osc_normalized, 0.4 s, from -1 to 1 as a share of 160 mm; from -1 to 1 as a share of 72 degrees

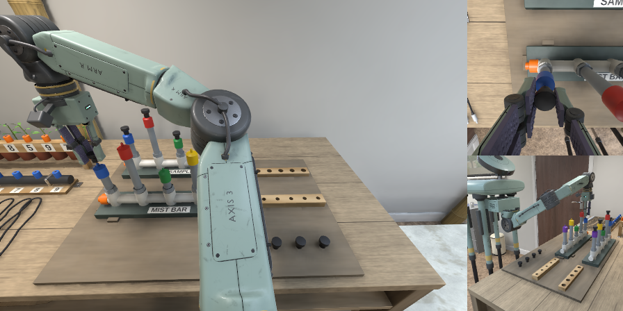R 636 353 211, 0 0 -100, 3 -100 0, 22. Base. Head 0 35. Camera 244 0 485, 81 0 -58, 0 -100 0

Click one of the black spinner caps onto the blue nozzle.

[0.000, 0.000, -0.059, 0.000, 0.000, 0.000, 0.80, 0.000, 0.000, 0.000, 0.000, 0.000]
